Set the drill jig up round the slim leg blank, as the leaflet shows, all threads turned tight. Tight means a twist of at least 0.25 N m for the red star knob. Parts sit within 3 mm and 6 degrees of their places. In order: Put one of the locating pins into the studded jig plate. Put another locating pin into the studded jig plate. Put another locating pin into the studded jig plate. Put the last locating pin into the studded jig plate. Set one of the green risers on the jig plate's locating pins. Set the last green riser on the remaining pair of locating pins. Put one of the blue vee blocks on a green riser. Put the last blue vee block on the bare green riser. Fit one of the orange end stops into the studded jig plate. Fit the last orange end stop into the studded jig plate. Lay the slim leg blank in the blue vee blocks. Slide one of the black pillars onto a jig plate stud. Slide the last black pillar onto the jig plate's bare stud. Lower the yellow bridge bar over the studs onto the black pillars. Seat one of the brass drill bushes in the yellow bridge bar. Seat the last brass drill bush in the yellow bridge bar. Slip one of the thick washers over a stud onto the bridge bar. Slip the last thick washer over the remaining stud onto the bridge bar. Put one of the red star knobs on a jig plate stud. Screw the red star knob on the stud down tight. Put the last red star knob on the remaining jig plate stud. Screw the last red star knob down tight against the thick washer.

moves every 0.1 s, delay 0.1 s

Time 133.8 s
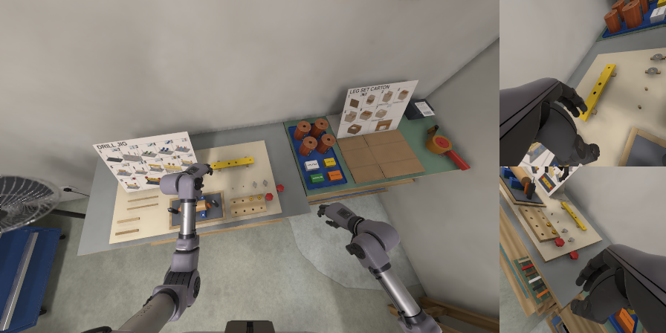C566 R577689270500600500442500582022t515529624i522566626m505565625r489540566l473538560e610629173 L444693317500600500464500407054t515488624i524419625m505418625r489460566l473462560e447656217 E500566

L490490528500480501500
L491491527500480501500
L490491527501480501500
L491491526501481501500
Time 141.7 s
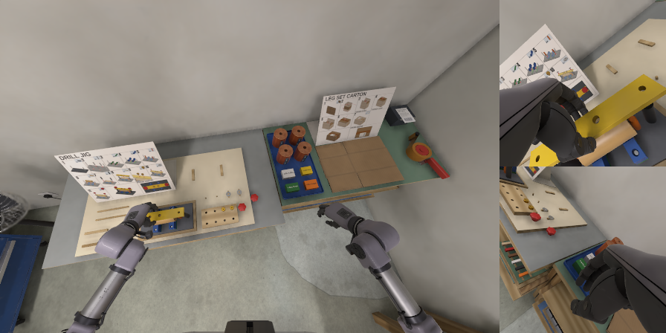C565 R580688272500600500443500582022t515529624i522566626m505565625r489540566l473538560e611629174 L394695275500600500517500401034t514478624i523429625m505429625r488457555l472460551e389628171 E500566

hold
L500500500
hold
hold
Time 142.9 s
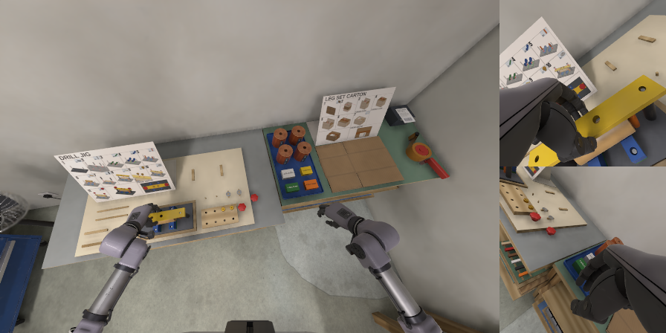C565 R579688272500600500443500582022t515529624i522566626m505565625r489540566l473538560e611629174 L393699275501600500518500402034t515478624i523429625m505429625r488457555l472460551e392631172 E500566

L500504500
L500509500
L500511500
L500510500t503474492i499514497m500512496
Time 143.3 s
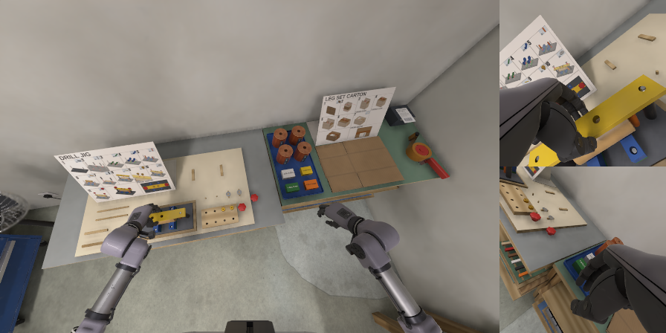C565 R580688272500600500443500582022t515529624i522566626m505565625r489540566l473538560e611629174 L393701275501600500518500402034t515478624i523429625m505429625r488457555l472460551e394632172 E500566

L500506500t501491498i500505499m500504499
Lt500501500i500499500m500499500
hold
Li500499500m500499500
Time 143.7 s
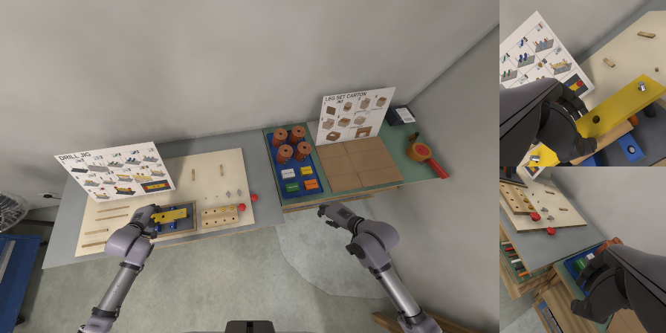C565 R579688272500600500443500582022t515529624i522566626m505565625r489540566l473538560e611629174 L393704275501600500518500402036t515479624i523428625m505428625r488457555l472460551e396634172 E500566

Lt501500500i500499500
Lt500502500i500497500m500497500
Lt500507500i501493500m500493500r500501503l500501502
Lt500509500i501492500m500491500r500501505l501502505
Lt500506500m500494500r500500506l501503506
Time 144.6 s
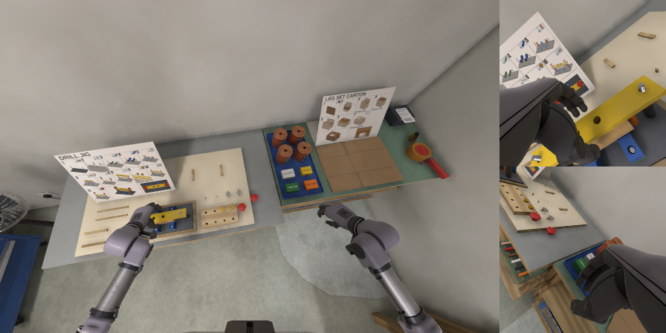C565 R580688272500600500443500582022t515529624i522566626m505565625r489540566l473538560e611629174 L393702275501600500518500402055t515488624i524419625m505418625r489459564l473463558e396634172 E500566

L516483525500509500500t500491500i499507500m500507500
L526493536500512500500t500495500m500510500
L533502540500514500500t500496500i500505500m500504500
L540509536500516500500t500497500i500504500m500504500
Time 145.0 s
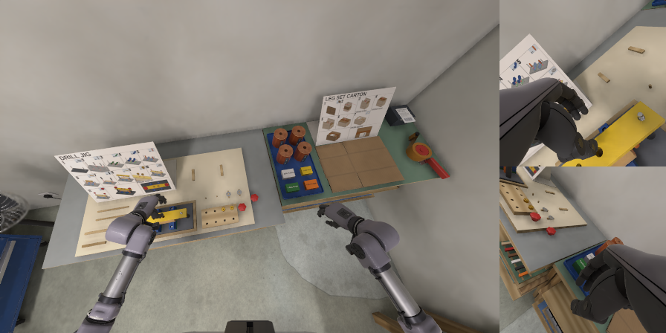C565 R579688272500600500443500582022t515529624i522566626m505565625r489540566l473538560e611629174 L401697286501600500505500400040t515481624i523425625m505427625r489460566l473463560e398638179 E500566

L545511530500517500500i500504500
L549511524500517500500t500499500i500501500m500501500
L550510518500516501500t500490498i500505499m500505499r500500498l500500498
L551510516501516501500t500499500i500501500m500501500r500500499l500499500
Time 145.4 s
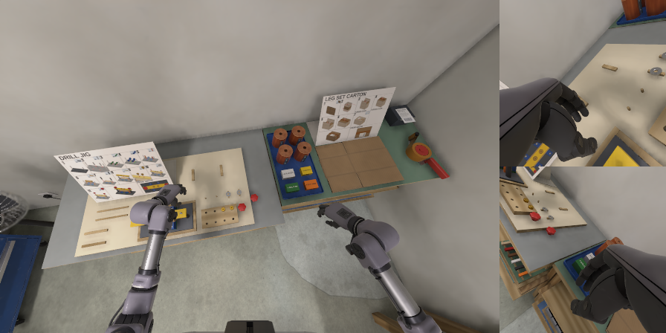C565 R580688272500600500443500582022t515529624i522566626m505565625r489540566l473538560e611629174 L420701298501600499481500402035t515479624i523428625m505429625r489460566l473463560e419652193 E500566

L553511516501517500500t500495500i500503500m500502500l500500499
L550511515500516500500t500504501i500498501m500498501r500500501l500500501
L548511515500516500500
L538513511500512500500
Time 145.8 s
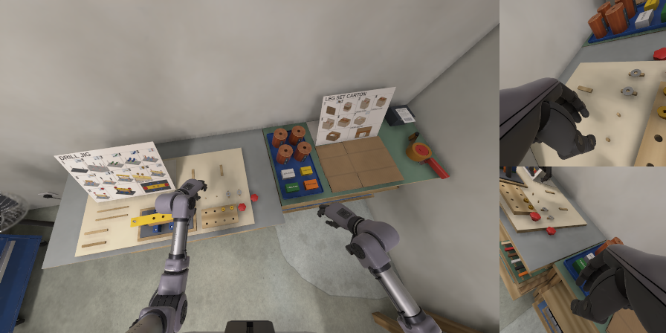C565 R579688272500600500443500582022t515529624i522566626m505565625r489540566l473538560e611629174 L445707305500600500455500411031t515476624i523430626m505430625r489460566l473462559e445656205 E500566

L522516507500507500500
L508513502
hold
L500501500
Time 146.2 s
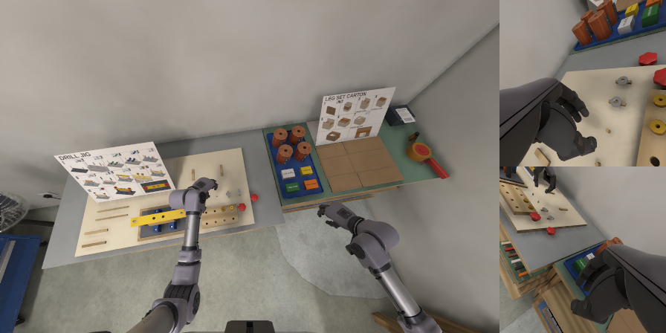C565 R579688272500600500443500582022t515529624i522566626m505565625r489540566l473538560e611629174 L451711307500600500450500414033t515477624i523429626m505429625r489460566l473462559e449656209 E500566

hold
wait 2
B499499500
B493491500
B484478500
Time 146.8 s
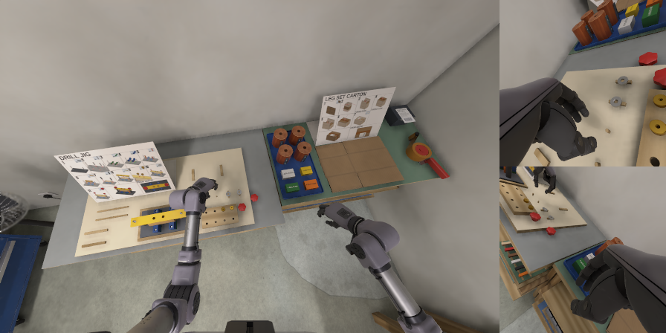C565 R580688272500600500443500582022t515529624i522566626m505565625r489540566l473538560e611629174 L451711307500600500450500413033t515477624i523429626m505429625r489460566l473462559e449656208 E500566

B475465500
B470457500
B469456501
B473461501
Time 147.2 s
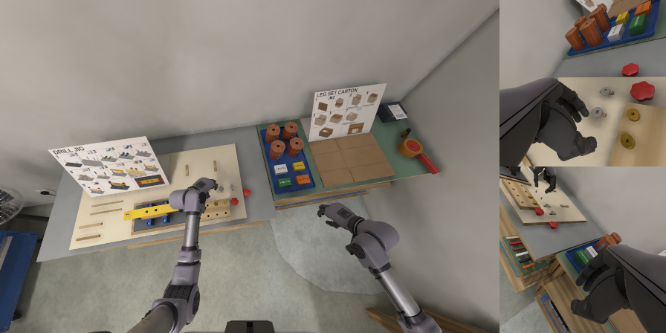C565 R587681272500600500443500582022t515529624i522566626m505565625r489540566l473538560e618621175 L458704308500600500450500414033t515477624i523429626m505429625r489460566l473462559e456649209 E500566

B479470500
B489484500
hold
hold
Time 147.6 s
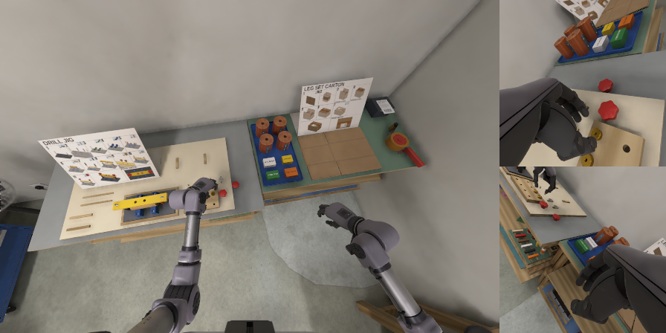C566 R576683269500600500443500582022t515529624i522566626m505565625r489540566l473538560e607623172 L448707305500600500450500414033t515477624i523429626m505429625r489460566l473462559e445651206 E500566

hold
hold
hold
hold
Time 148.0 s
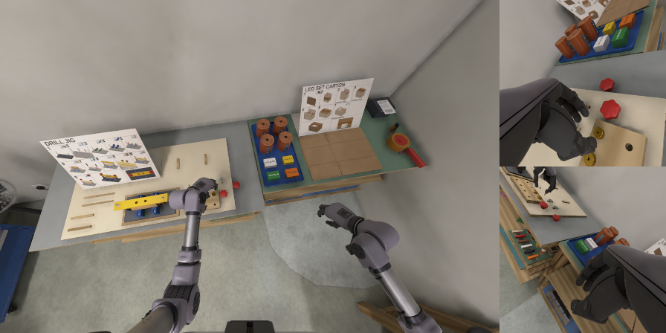C566 R576683269500600500443500582022t515529624i522566626m505565625r489540566l473538560e607624172 L447706305500600500450500414033t515477624i523429626m505429625r489460566l473462559e445651207 E500566

L500504500
L500508500
L500508500
L500505500
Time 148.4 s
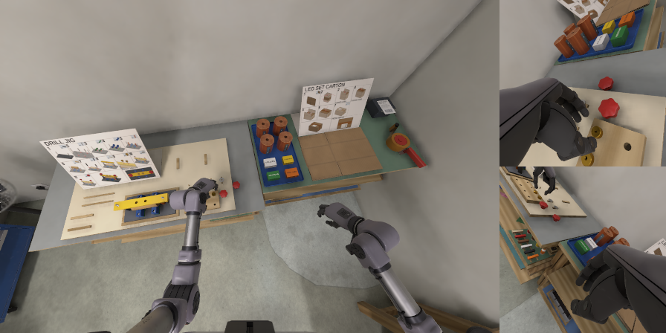C566 R576683270500600500443500582022t515529624i522566626m505565625r489540566l473538560e607624172 L447709305500600500450500414033t515477624i523429626m505429625r489460566l473462559e445651207 E500566

hold
hold
hold
L500508500
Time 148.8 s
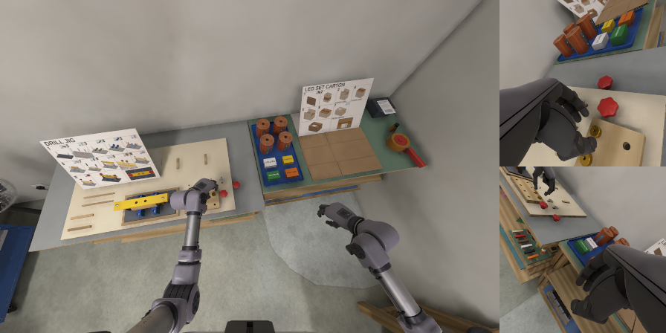C566 R576683270500600500443500582022t515529624i522566626m505565625r489540566l473538560e607624172 L447709305500600500450500414033t515477624i523429626m505429625r489460566l473462559e445651207 E500566

L501517500t500498500i500503500m500502500
L501520500t500495500i499506500m500505500
L500518500t500495500m500505500
L500511500t500495500i499506500m500505500
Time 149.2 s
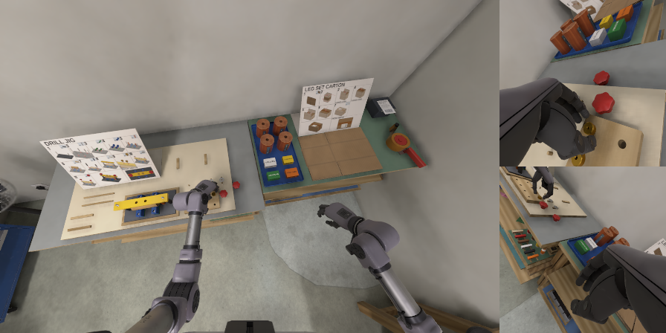C566 R576683270500600500443500582022t515529624i522566626m505565625r489540566l473538560e607624172 L447716305500600500450500414027t515475624i522433626m505432625r489460566l473462559e445651208 E500566

L500504500t500496500i499506500m500505500
Lt500496500i499506500m500505500
Lt500495500i499507500m500505500
Lt499500500i499508499m500505500
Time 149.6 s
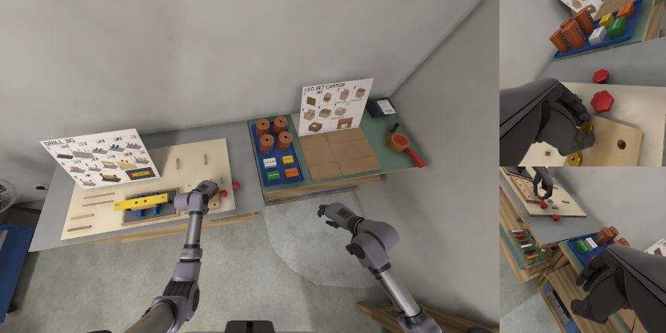C566 R576683270500600500443500582022t515529624i522566626m505565625r489540566l473538560e607624172 L447717306500600500450500414017t515470625i522438626m505438625r489460566l473462559e444651208 E500566

Lt500501500i500503499m500506500
Lt500493498i499506498m500502499
Lt502481494i499510496m500506496r500500498l500500498
L499500498t503471490i499515495m500510494r500500497
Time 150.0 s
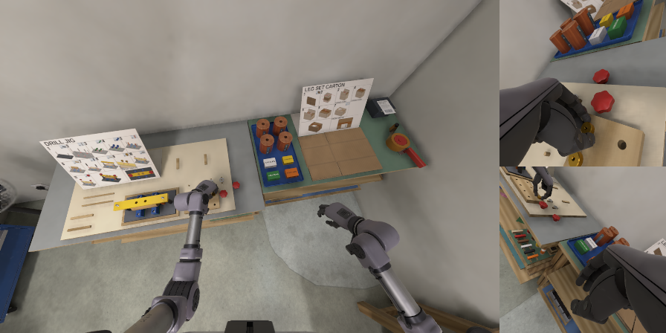C566 R576683270500600500443500582022t515529624i522566626m505565625r489540566l473538560e607624172 L447717306500600501450500414015t515471625i522440626m505441626r489460566l473462559e444651208 E500566

L499492498t503470488i499518493m500512493l500500497
L498483497t503472489m500512494r500500497
L491478494r500500497l500500498
L482479488l500500498
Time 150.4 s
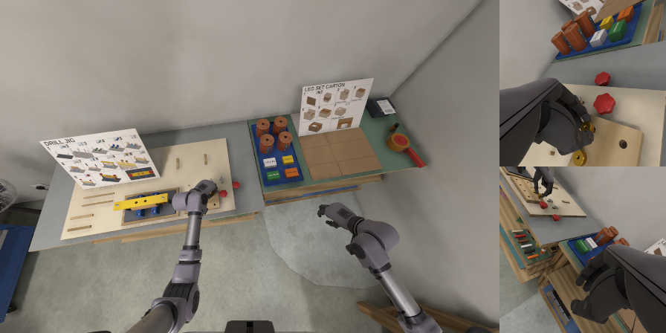C566 R576683270500600500443500582022t515529624i522566626m505565625r489540566l473538560e607624172 L446713305500600500450500414012t515468624i522440626m505441625r489460562l473462556e444651207 E500566

L469482480r500500497l500500498
L461486473
L455487470r500499497l500499498
L455487470
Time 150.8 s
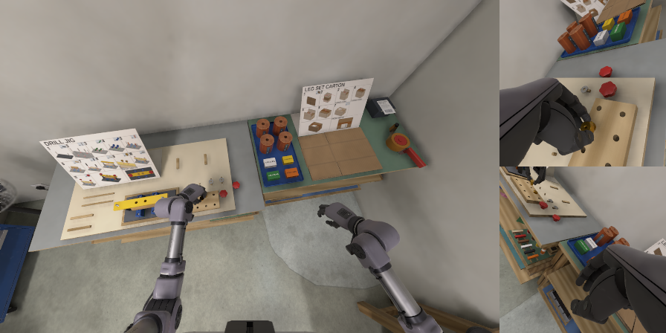C566 R575683269500600500443500582022t515529624i522566626m505565625r489540566l473538560e607624172 L431705294500600500450500414012t515468624i522440626m505441625r489460559l473462554e427650195 E500566

L454487472
L453487474t504473489r500499499l500499498
L451486480
L449485486
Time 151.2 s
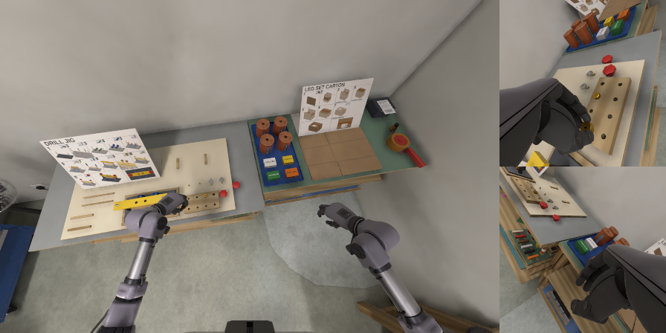C566 R576683270500600500443500582022t515529624i522566626m505565625r489540566l473538560e607623172 L413700284500600500450500414012t515468624i522440626m505441625r488459557l473461552e406643186 E500566

L448486494r500499499l500499499
L446486500
L446486507
L447486511
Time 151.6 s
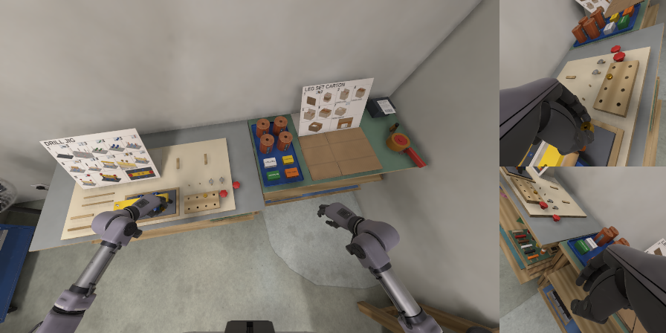C566 R575683270500600500443500582022t515529624i522566626m505565625r489540566l473538560e607623172 L389693283500600500450500414012t515468624i522440626m505441625r488457556l472460551e374619186 E500566

L448487513
L450488513
L452489513
L457493511
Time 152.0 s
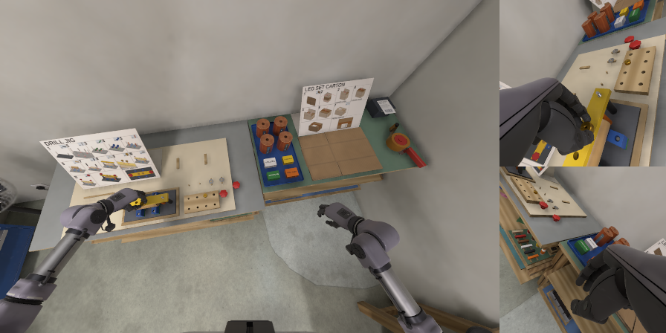C566 R576683270500600500443500582022t515529624i522566626m505565625r489540566l473538560e607624172 L370689288500600500450500414012t515468624i522440626m505441625r488457556l472460551e366609193 E500566

L472503507
L488512503
L497513501
L499507501
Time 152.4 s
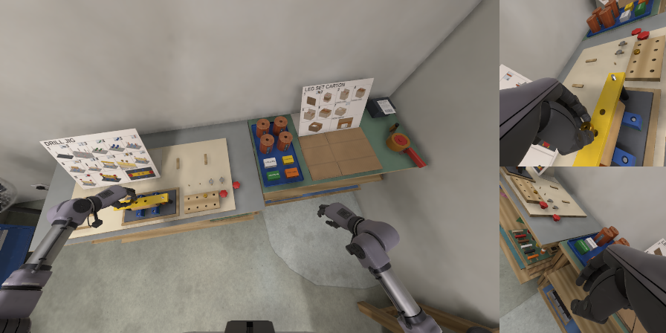C566 R576683269500600500443500582022t515529624i522566626m505565625r489540566l473538560e607624172 L360690291500600500450500414012t515468624i522440626m505441625r488457556l472460551e366610199 E500566

L499502500
hold
hold
hold
hold
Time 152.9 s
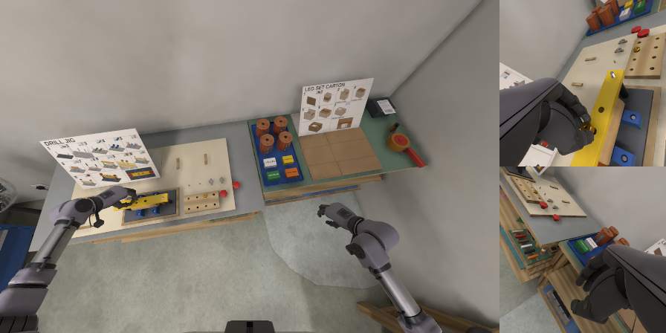C566 R576683270500600500443500582022t515529624i522566626m505565625r489540566l473538560e607624172 L359692291500600500450500414012t515468624i522440626m505441625r488457556l472460551e367612200 E500566

hold
L501502500
L501505500501500500500
L501506500
L500505500
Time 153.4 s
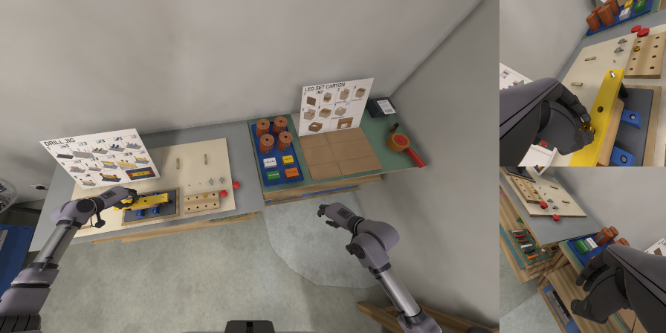C566 R576683270500600500443500582022t515529624i522566626m505565625r489540566l473538560e607624172 L360693291500600501450501414012t515468624i522440626m505441625r488457556l472460551e368613200 E500566

L500505500
L500506499
hold
hold
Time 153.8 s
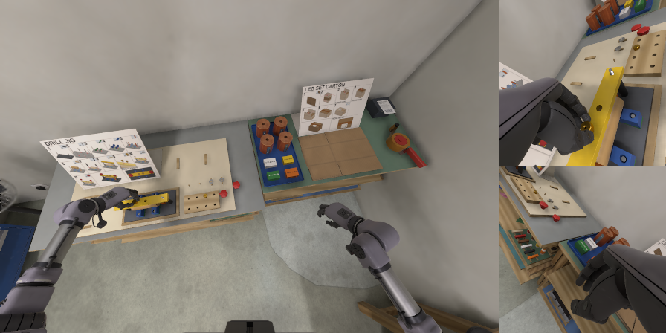C566 R575683270500600500443500582022t515529624i522566626m505565625r489540566l473538560e607624172 L359694291500600501450501414012t515468624i522440626m505441625r488457556l472460551e369614200 E500566

hold
L501502499t502486496i499510497m500506498
L500500500t500501500i500501500m500501500
Li500499500m500499500
L500500500
L500496500t500500499i500499500m500499500
